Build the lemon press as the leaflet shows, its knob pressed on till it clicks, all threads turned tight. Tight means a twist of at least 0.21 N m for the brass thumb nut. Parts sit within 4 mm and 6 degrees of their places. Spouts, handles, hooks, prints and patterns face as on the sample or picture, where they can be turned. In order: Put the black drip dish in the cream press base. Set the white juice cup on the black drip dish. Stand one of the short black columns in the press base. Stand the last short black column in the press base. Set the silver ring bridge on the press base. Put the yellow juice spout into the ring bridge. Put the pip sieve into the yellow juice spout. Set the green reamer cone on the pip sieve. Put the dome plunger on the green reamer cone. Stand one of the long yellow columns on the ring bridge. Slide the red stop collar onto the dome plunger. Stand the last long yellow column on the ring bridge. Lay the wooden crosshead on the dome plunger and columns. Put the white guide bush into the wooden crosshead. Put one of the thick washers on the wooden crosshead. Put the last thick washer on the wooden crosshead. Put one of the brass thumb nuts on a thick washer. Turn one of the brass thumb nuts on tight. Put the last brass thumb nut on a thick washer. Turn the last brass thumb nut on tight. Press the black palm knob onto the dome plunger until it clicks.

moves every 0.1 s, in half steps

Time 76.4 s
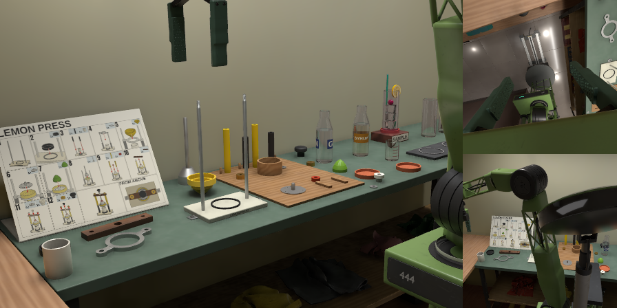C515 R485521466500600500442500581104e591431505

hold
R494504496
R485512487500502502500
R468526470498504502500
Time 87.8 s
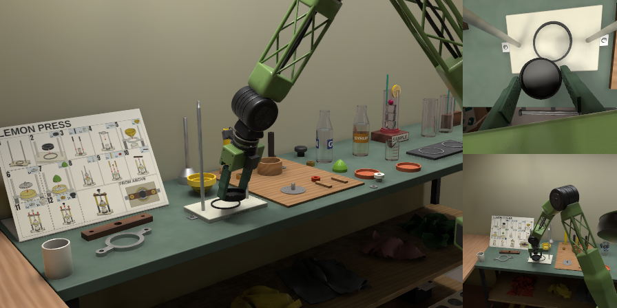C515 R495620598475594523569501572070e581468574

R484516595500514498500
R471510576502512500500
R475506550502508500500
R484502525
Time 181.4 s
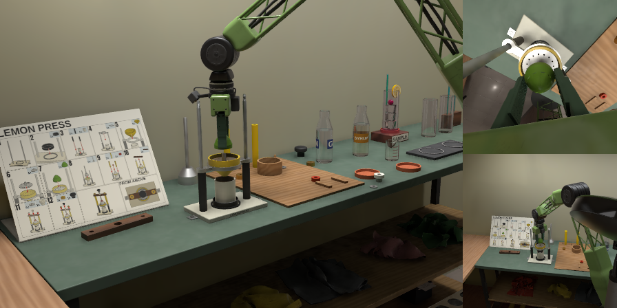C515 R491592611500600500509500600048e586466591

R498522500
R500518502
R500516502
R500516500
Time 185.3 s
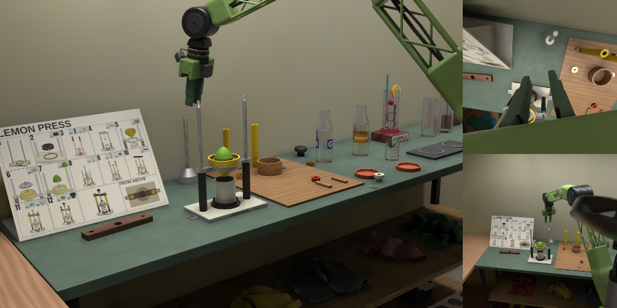C515 R467573660484598510554500584030e580474611

R460536588507524511500
R465532578507522509500
R474524558506516506500
R482516537504510504500
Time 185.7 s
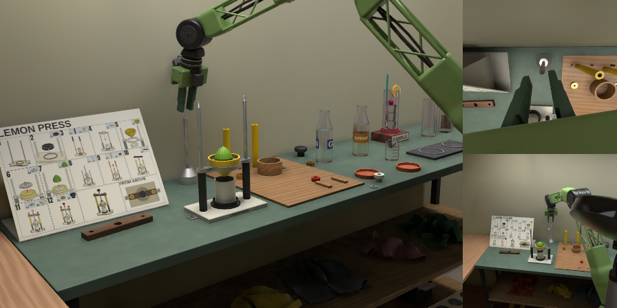C515 R460579674481597516565500576030e573482619

R493504516
R498502506
R500500500
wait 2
R500508500
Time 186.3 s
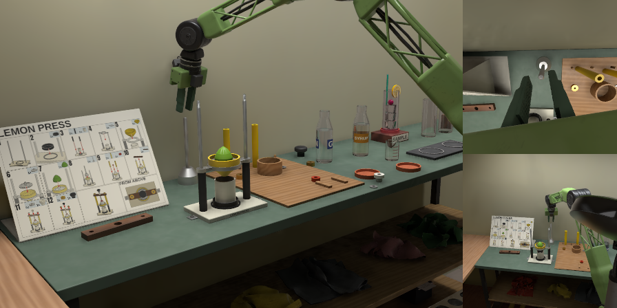C515 R460580676481597517566500575030e572483620

R500520500
R500538500
R500550500
R500552500
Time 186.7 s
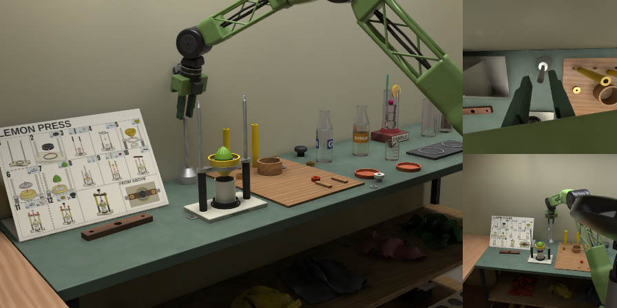C515 R460587676481597517566500575030e571485621

R500544500
R502530498
R500518500
hold
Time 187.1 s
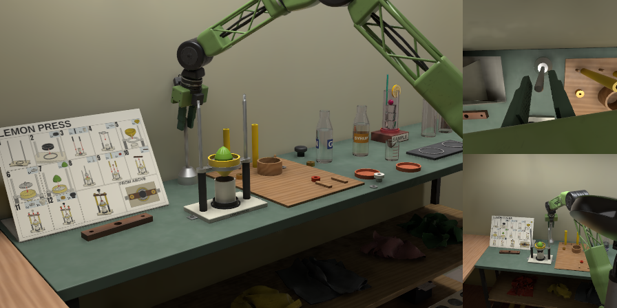C515 R460594676481597517566500575030e569487621

R500502500
hold
hold
R500500500500500500477
hold
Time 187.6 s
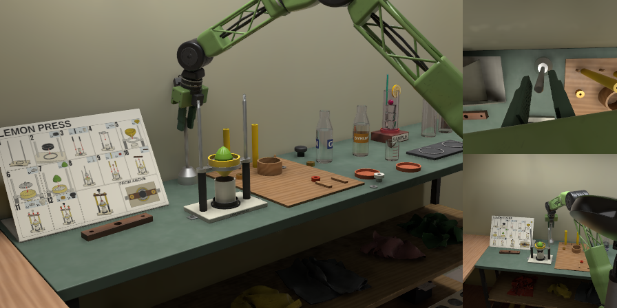C515 R460594676480597517566500575030e569487621

hold
hold
hold
hold
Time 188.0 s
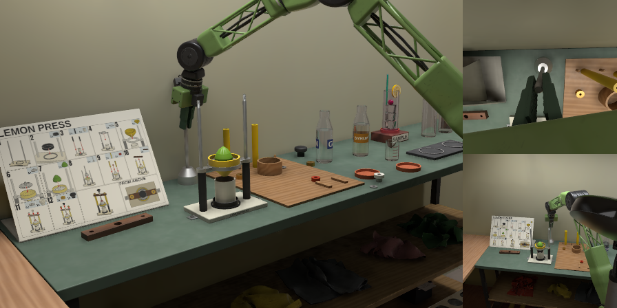C515 R460594676480597517566500575011e569487621

R500498500
R500486500
R500466500
R502434496
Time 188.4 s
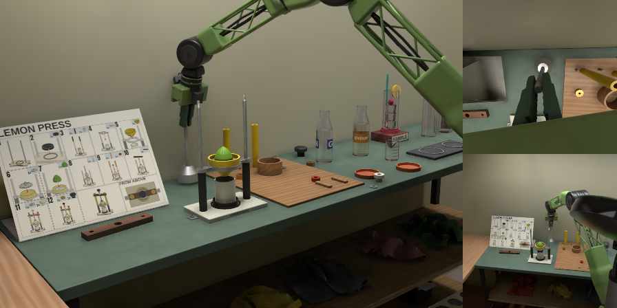C515 R460591676481597517566500575011e570486621

R505408488
R512394475
R516396463
R523404449
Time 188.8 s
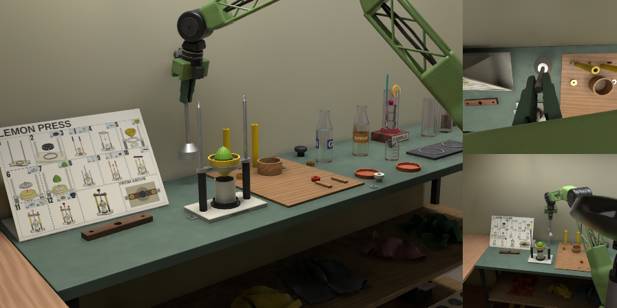C515 R462571671481597517566500575011e577479616

R528412436
R535424424
R542436417
R544448409
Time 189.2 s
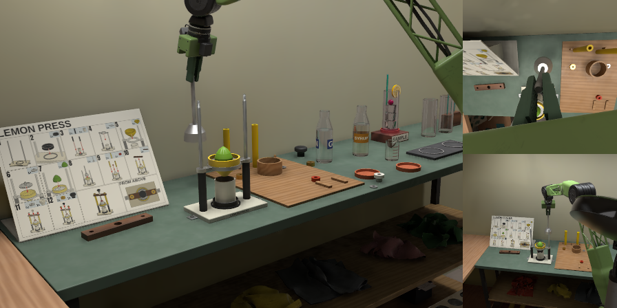C515 R469554655480597517566500575011e588468606

R544456405
R544462403
R545466401
R547470401
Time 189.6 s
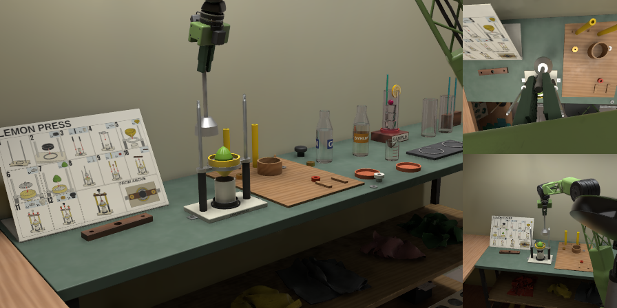C515 R479546635480597517566500575011e600459594

R547474401
R544486409
R537500420
R523516447
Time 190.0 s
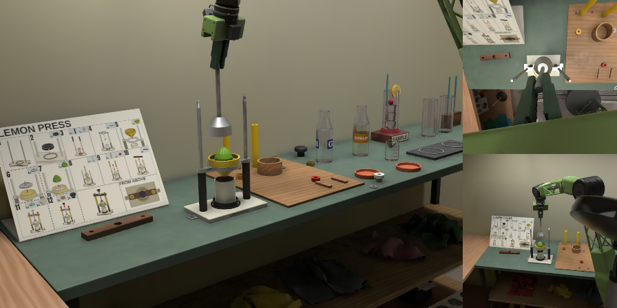C515 R488543616480596517566500575011e611453585

R512522473
R505516492
hold
hold
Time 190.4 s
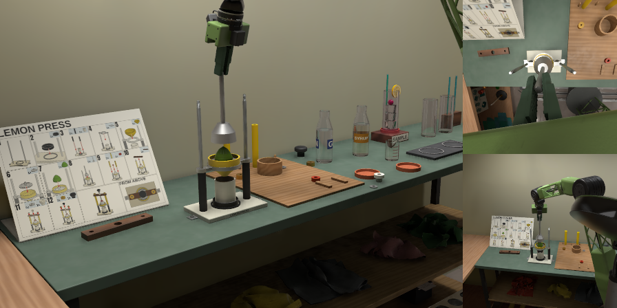C515 R490546612480597517566500575011e612452583

hold
R498512500
R498526500
R498538500
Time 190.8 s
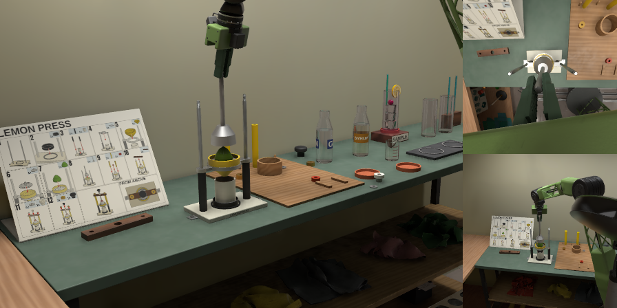C515 R490549612480597517566500575011e611453583

R500542500
R502540500
R502536500
R500526500
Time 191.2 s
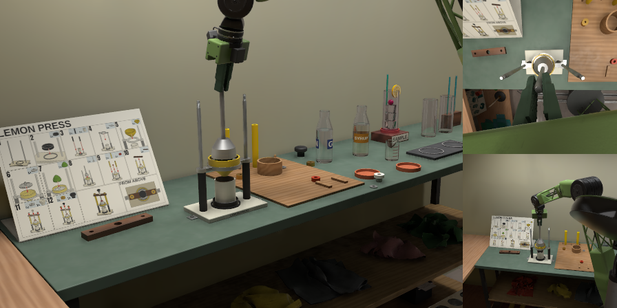C515 R490557612480597517566500575011e609454584

R500516500
R500508500
hold
hold
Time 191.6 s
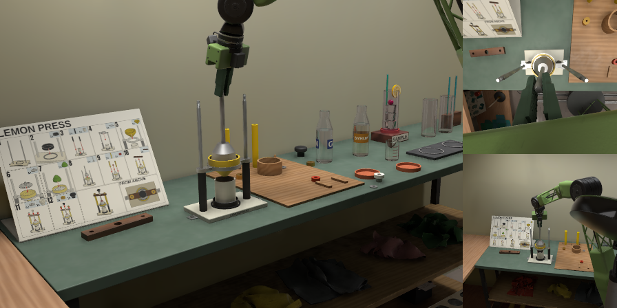C515 R490560612481597517566500575011e608454584

R500500500500500500510
R500500500500500500508
hold
hold
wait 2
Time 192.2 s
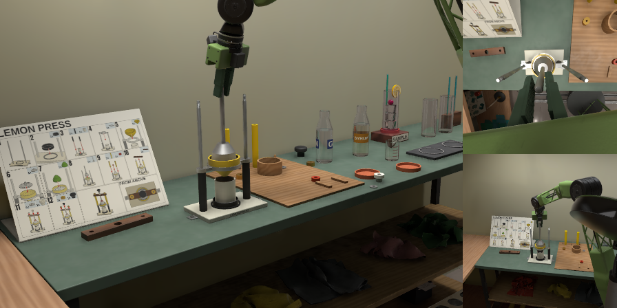C515 R490560612481597517566500575019e608454584

R500486500
R500468500
R502438500
R500416502500500500521
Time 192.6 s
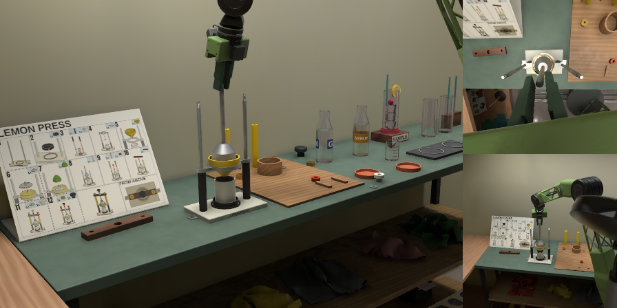C515 R490553612481597517566500575019e610453584

R503400510500502502500
R507402522502504502500
R511422541504506502500
R514452559504506504500
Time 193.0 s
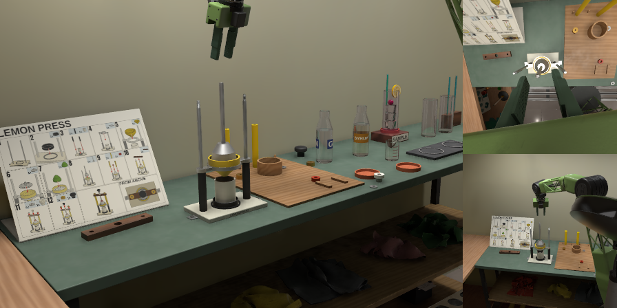C515 R491533617480596519568500574040e616451584

R519490579506510506500
R524520592508512507500
R524546594508512507500
R522558592508512507500
